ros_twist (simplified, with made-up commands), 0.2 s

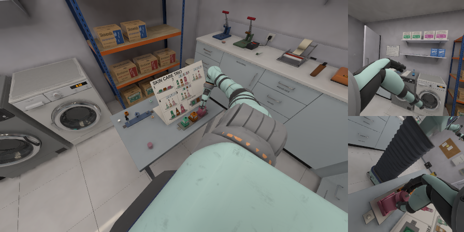R 253 -600 92, 0 0 -100, -19 98 0, 27, tips 13 20 104, 20 59 105, 5 60 105. L 284 452 471, 65 -61 -46, -76 -51 -40, 81, tips 13 10 103, 18 -89 104, 3 -89 105. Base. Head -49 51. Camera 44 -57 656, 41 -47 -78, -75 -66 1

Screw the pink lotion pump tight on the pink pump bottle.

right_twist: {linear: {x: 0.001, y: -0.001, z: -0.002}, angular: {x: 0.00, y: 0.00, z: -1.18}}
right_gripper: {position: 0.012}
right_thumb: {thumb_x: 0.000, thumb_y: 0.007, thumb_z: -0.001}
right_index: {index_x: -0.003, index_y: -0.006, index_z: -0.002}
right_middle: {middle_x: 0.000, middle_y: 0.000, middle_z: 0.000}
left_twist: {linear: {x: 0.002, y: 0.001, z: -0.001}, angular: {x: 0.00, y: 0.00, z: 0.00}}
left_gripper: {position: 0.081}
left_thumb: {thumb_x: 0.000, thumb_y: 0.000, thumb_z: 0.000}
left_index: {index_x: 0.000, index_y: 0.000, index_z: 0.000}
left_middle: {middle_x: 0.000, middle_y: 0.000, middle_z: 0.000}
cmd_vel: {linear: {x: 0.000, y: 0.000}, angular: {z: 0.00}}
head: {pan: 0.00, tilt: 0.00}
